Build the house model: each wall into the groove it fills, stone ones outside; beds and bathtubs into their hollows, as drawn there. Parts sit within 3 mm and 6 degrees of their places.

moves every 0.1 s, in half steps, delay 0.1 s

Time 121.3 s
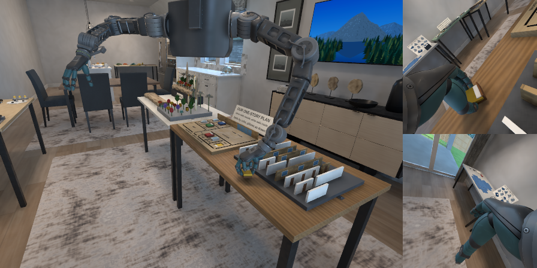C522 R361541497500600500473500404096t515488623i521606624m504606625r487607622e368466608 L555627452501600500600499501036t515480624i523430625m506429625r490460559e608500477

L482406524
L471412541500496502500
L459440560500478502500r500499499
L452472568500460500500
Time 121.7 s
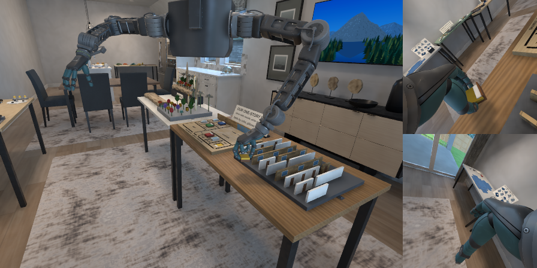C522 R361541497500600500473500404096t515488623i521606624m504606625r487607622e368466608 L551608458501600499600499505036t515480624i523430625m506429625r490459557e615485478

L452492568502450500500
L459498562502444500500r500499499e531544554
L467498557500442500500e520548548
L467498557498442500500e507546534
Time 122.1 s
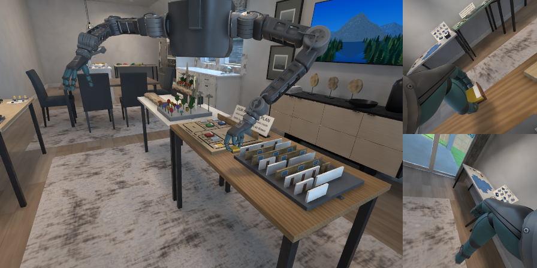C522 R361541497500600500473500404096t515488623i521606624m504606625r487607622e368466608 L541607472501600501591499541036t515480624i523430625m506429625r490457556e621489486

L467498559498440502500e496548520
L469498563498440502500
L474500566500440500500
L478500568500440500500
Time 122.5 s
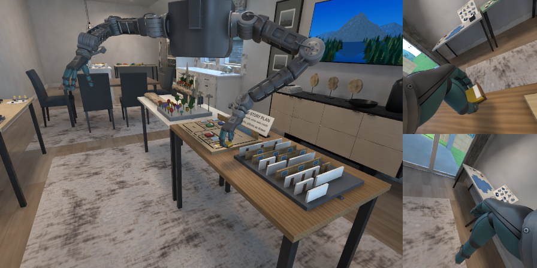C522 R361541497500600500473500404096t515488623i521606624m504606625r487607622e368466608 L534606487500600500561500579036t515480624i523430625m506429625r490457556e620502492

L484500570500440500500
L490500571500440498500
L492500571500440498500e458574528
L496502571498442498500e455572534
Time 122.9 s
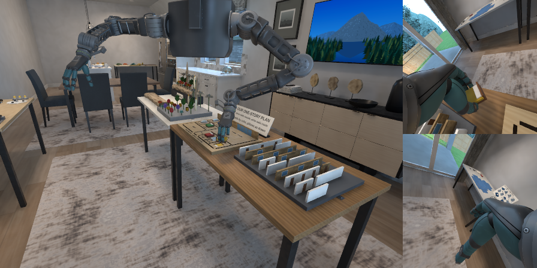C522 R361541497500600500473500404096t515488623i521606624m504606625r487607622e368466608 L530606502500600500521500598036t515480624i523430625m506429625r490457556e612518497

L500502570498442498500e458568544
L504502572500440498500e460564554
L506502576500440498500e463560561
L507504578500444498500e466554567
